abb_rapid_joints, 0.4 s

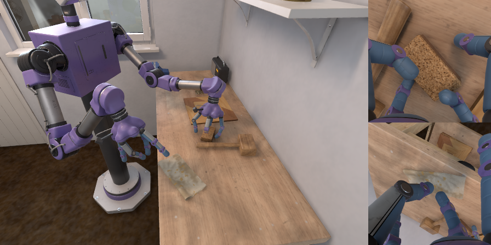R joints 18 21 125 85 -155 -19, 562 -338 158, 43 -7 -90, -7 99 -11, 14, tips 0 -3 176, 109 2 182, 0 30 184, -108 1 182. L joints 50 -11 51 53 -123 57, 735 47 25, 0 -31 -95, -100 -7 2, 100, tips 0 66 179, 34 0 132, 3 -53 184, -35 0 133. Camera 906 -767 754, -28 73 -63, 93 37 1
T_ROB_R: MoveAbsJ [17.6,21.2,125.2,85.4,-155.4,-18.6], vmax, fine, tool0;
T_ROB_R: g_MoveTo 13.6;
T_ROB_R: Set_thumb [0.0,-3.3,176.3];
T_ROB_R: Set_index [108.5,1.9,182.1];
T_ROB_R: Set_middle [-0.4,29.9,184.0];
T_ROB_R: Set_ring [-108.1,1.4,182.0];
T_ROB_L: MoveAbsJ [50.4,-11.4,50.9,53.1,-122.7,57.3], vmax, fine, tool0;
T_ROB_L: g_MoveTo 99.7;
T_ROB_L: Set_thumb [0.0,65.9,179.5];
T_ROB_L: Set_index [33.9,-0.1,132.3];
T_ROB_L: Set_middle [2.7,-53.4,184.2];
T_ROB_L: Set_ring [-34.7,0.3,132.8];

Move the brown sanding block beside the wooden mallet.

T_ROB_R: g_MoveTo 0.0;
T_ROB_R: Set_thumb [0.0,25.7,161.8];
T_ROB_R: Set_index [40.0,5.5,190.7];
T_ROB_R: Set_middle [-0.4,30.6,188.9];
T_ROB_R: Set_ring [-34.1,3.0,190.2];
T_ROB_L: MoveAbsJ [50.6,-11.4,50.6,53.2,-122.6,57.4], vmax, fine, tool0;
T_ROB_L: g_MoveTo 117.6;
T_ROB_L: Set_thumb [0.0,65.8,179.5];
T_ROB_L: Set_index [34.0,-0.1,132.2];
T_ROB_L: Set_middle [-4.3,-73.9,184.2];
T_ROB_L: Set_ring [-34.7,0.2,132.3];
